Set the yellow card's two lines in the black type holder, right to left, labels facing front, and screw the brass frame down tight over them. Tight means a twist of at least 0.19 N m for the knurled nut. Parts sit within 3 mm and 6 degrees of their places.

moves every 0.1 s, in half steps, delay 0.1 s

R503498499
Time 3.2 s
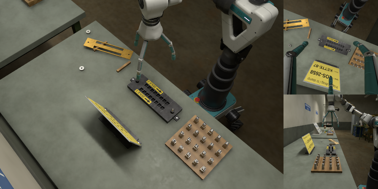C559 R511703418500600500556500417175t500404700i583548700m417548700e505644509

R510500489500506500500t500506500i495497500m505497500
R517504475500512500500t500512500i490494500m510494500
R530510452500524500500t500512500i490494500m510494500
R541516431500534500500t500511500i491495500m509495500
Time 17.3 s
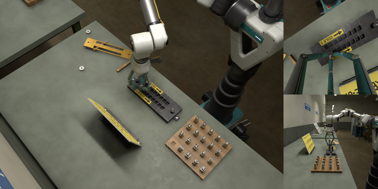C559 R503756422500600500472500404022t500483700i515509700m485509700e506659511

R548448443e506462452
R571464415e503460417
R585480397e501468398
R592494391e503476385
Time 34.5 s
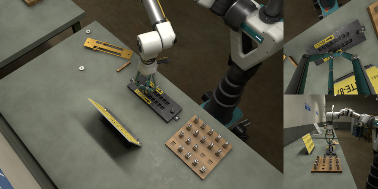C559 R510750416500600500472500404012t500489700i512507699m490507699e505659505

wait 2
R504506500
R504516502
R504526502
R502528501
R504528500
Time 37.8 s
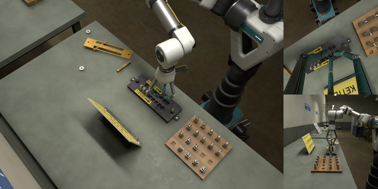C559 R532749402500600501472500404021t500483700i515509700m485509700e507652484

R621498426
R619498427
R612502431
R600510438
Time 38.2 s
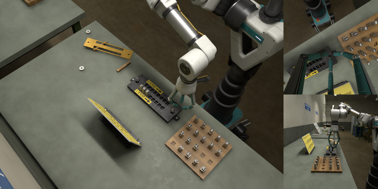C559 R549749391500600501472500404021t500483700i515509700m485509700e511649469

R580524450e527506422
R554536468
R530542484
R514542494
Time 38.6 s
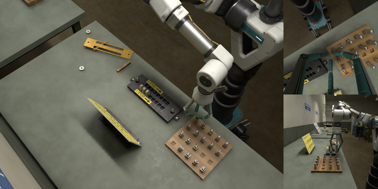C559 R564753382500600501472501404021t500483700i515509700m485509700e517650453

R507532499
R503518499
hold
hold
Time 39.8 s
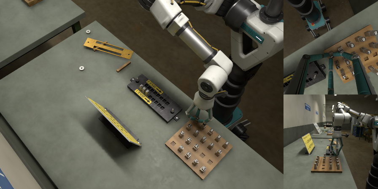C559 R565758381500600500472500404012t500489700i512507699m490506700e516653452

R503478499
R502452501i491494497
R496420503i491495497e505462531
R486400511e503454548
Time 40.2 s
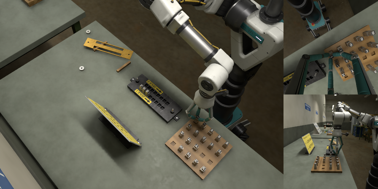C559 R564754381500600500472500404012t500489700i512507699m490506700e516652453

R454412531m509496496
R422440550
R393470568
R381488573e459520618
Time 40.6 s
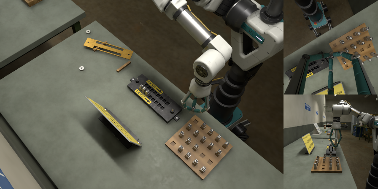C559 R553741388500600500472500404012t500489700i512507700m490506699e513646468

R378494576e464526618
R380498575e471526617
R380498575e476530611
R384500572e483530607
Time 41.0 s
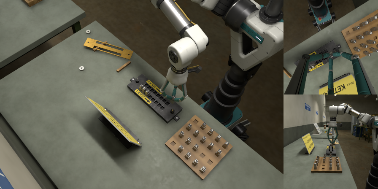C559 R535740399501600500472500404012t500489700i512507700m490506699e509649483

R391506567e487532594
R406514559e491532578
R433528541
R459540524
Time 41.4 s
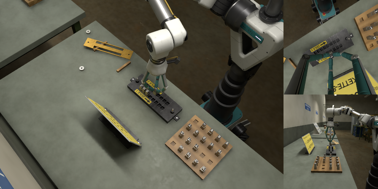C559 R517742410501600500472500404012t500489700i512507700m490506699e506654498

R484546510
R496542503
hold
R504512500
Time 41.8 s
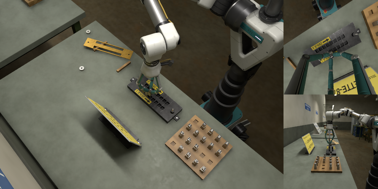C559 R514750412500600500472501404012t500489700i512507700m490506699e504660501

hold
hold
hold
R503508499
R503518499
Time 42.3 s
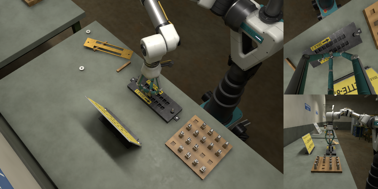C559 R514751412500600500472500404012t500489700i512507700m490506699e504660501

R504526500
R504528500
R504526500
R503524499i490495496m509497497
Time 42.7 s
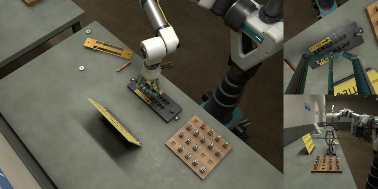C559 R514754412500600500472500404012t500489700i512507700m490506699e504662501

R503516499
hold
hold
hold
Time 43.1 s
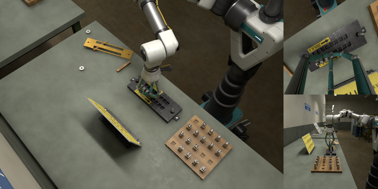C559 R514758412500600500472500404012t500489699i512507699m490506699e503664500

Rt500505498i493496497m507497498
Rt500502499i497499499m502499499
Rt500499500i501500500m499500500
Rt500499500i501500500m499501500
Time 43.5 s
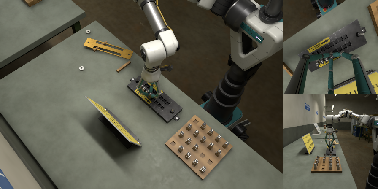C559 R514758412500600500472500404013t500489699i512508699m490507699e503664500

Rt500498500i502501500m499501500
Rt500497500i502501500m498501500
Rt500497500i502502500m497502500
Rt500497500i501500500m498501500
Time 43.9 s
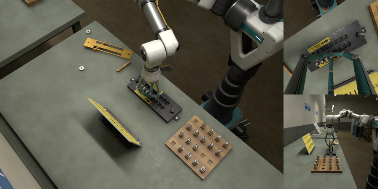C559 R514758412500600500472500404019t500485699i515509699m487508700e503664500

R503496499t500498500
R503478499e504490506
R507460495e507478504
R528446476m499500500e509470482
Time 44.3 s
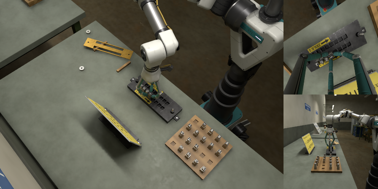C559 R514756412500600500472500404022t500483699i516509699m486509700e504662500

R553450452e510464453
R577464426
R591480411
R601492405
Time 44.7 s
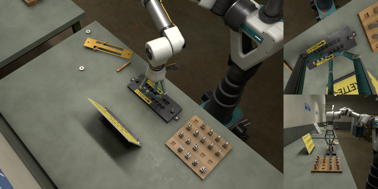C559 R522749404500600500472500404022t500483699i516509699m485509700e505656489

R602496401e519482385
R602498403
R602498403
R603498404
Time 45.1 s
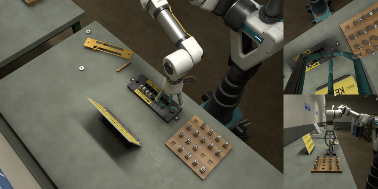C559 R538749388500600501472501404022t500483699i516509699m485509700e509653469

R602498403e541500386
R602498403e549498388
R602498403e554500391
R602498403e559504393
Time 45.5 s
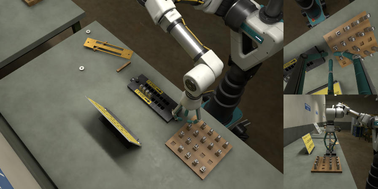C559 R554749372500600501472501404022t500483699i516509699m485509700e517653449

R602498403e566508394
R601500405e569510400
R600500407
R589508415
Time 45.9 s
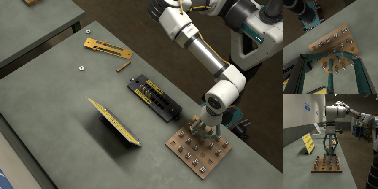C559 R571749356500600501472501404022t500483699i516509699m485509700e529654432

R578516427
R554530449
R533540469
R515542487
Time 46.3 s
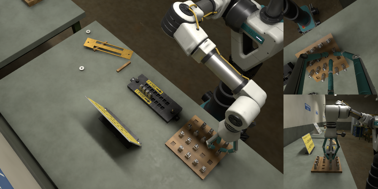C559 R582751346500600501472501404022t500483699i516509699m485509700e537657423

R506538496
R504524500
hold
R502502501
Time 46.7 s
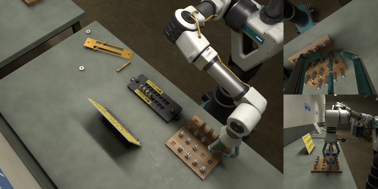C559 R584758344500600501472501404022t500483699i516509699m485509700e538661420

hold
hold
Rt500505500i496498500m504497500
hold
Rt500505500i496498500m505497500
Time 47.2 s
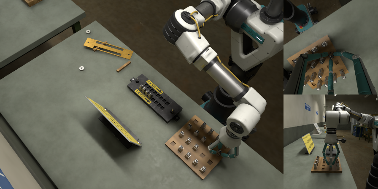C559 R584758344500600500472500404017t500486699i514508699m487507700e538662420

Rt500501500i496498500m505498500
Rt500501499i499499499m502499499
Rt500506498i493496497m506496497
Rt500508497i491495496m509495496
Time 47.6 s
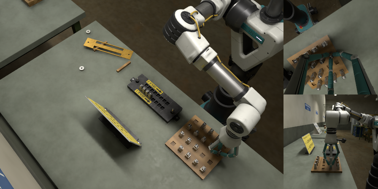C559 R584758344500600500472500404014t500487700i512507700m489506700e538662420

hold
R502486501m509494496e503488504
R502466501i491496497
R499438502
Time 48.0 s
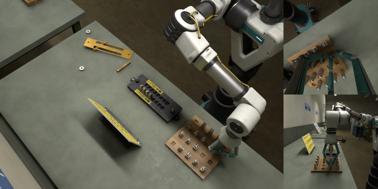C559 R584758344500600500472500404012t500489699i512506699m489507699e538660420

R496410507
R476406526
R449422553e455460565
R423452580e433468585
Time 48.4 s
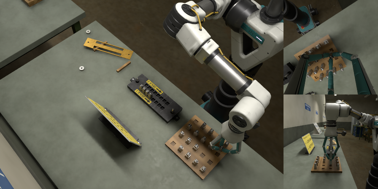C559 R582745346500600500472500404012t500489699i512506699m489507699e535654426

R407478594e423480598
R401492601e421488606
R401496601e425494610
R401498601e431498613
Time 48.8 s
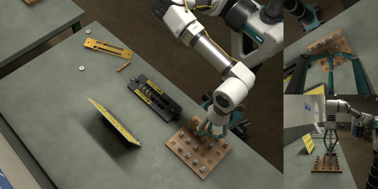C559 R566741361500600500472500404012t500489699i512506699m489507699e523650443

R401498601e436504616
R402498599e442508617
R402498599t500505499i490497497m508493497e450508618
R403498597e457512619
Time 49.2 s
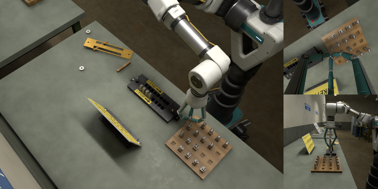C559 R551740375501600500472500404012t500489699i512506699m489507699e515650458

R402498599e462516622
R402498599e468520623
R403498597t500507498i493496497m510495496e476522622
R407502593e482524614
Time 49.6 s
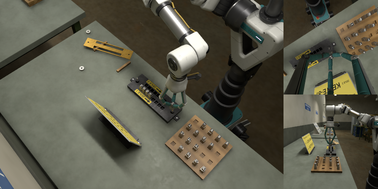C559 R532741393501600500472500404012t500488699i510507699m488505700e507653483

R416510584e486528600
R437522565e489530577
R461536543e490530547
R480544522e491528522
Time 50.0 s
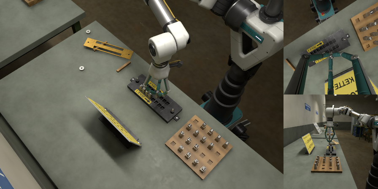C559 R520742406501600500472500404012t500489699i511507699m489506699e505657495

R495544506e492524507
R500534500
R503518499
hold
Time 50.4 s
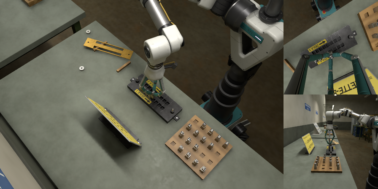C559 R517750409500600500472500404012t500489699i511507699m489506699e504661497

hold
hold
R504508500
R504518500
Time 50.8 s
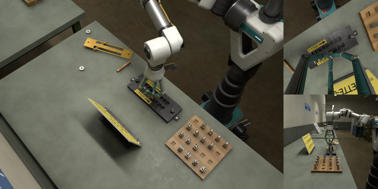C559 R517751409500600500472500404012t500489699i511507699m489506699e504661497

R504526500
R505528498
R505526498
R503524499t500506498i493495497
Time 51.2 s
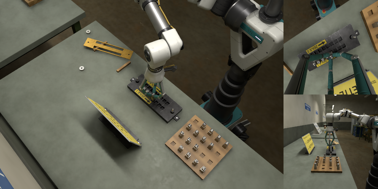C559 R517755409500600500472500404012t500489699i511507699m489506699e503664497

R503516499
hold
hold
hold
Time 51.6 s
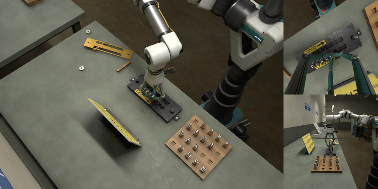C559 R517758408500600500472500404012t500489699i511506699m489506699e502665496

Rt500505498i494497498m507496497
Rt500502499i498499499m502499499
Rt500499500i501500500m499500500
Rt500499500i501501500m499500500
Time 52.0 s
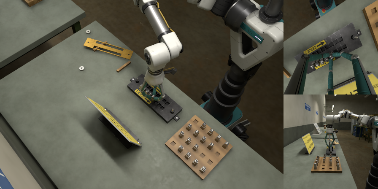C559 R517758408500600500472500404014t500488699i512507699m488507699e502665496

Rt500498500i501501500m499501500
Rt500497500i502501500m498501500
Ri502501500m498501500
Rt500497500
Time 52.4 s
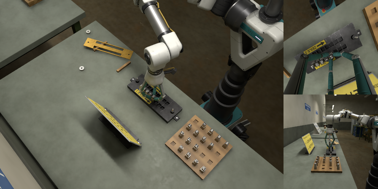C559 R517758408500600500472500404018t500485699i514508699m486508700e502665496

R504494500
R504478500
R506460496
R525448477e509470482
R550448453e510466453
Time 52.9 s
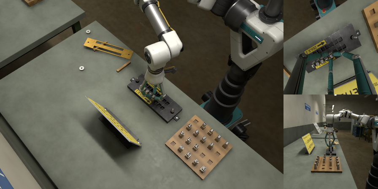C559 R517755408500600500472500404021t500483699i515509699m485508700e503664497

R578464427e511466419
R594480413e514472400
R601492405
R602498406
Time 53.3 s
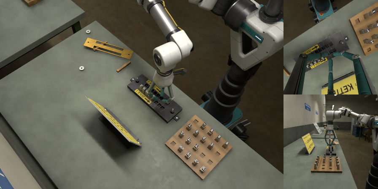C559 R529749397500600500472500404021t500483699i515509699m485508700e506657480

R602498406
R602498406e533492387
R602498406e540494388
R599500408e544496392
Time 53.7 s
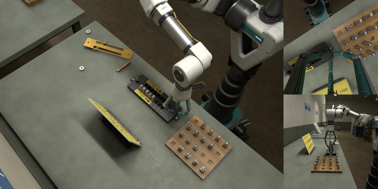C559 R546749382500600501472501404021t500483699i515509699m485508700e511655460

R590508417e543502403
R577516429e537514416
R556528450e525518441
R535538470
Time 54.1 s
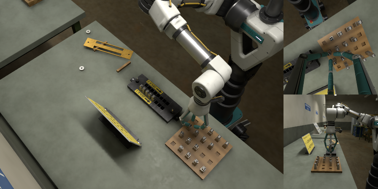C559 R560750368500600501472501404021t500483699i515509699m485508700e518656445

R515542487
R506538496
R503526499
hold
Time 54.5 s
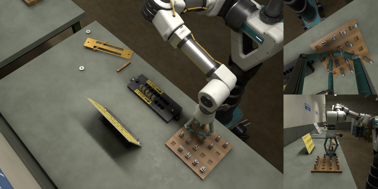C559 R563757366500600500472500404021t500483699i515509699m485508700e519660442

hold
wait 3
R504498497
hold
hold
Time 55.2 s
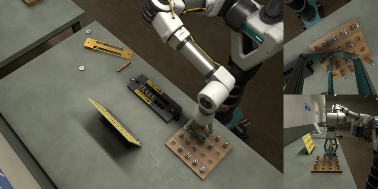C559 R563758365500600500472500404021t500483699i515509699m485508700e519660442

R504498500
hold
hold
R503498499
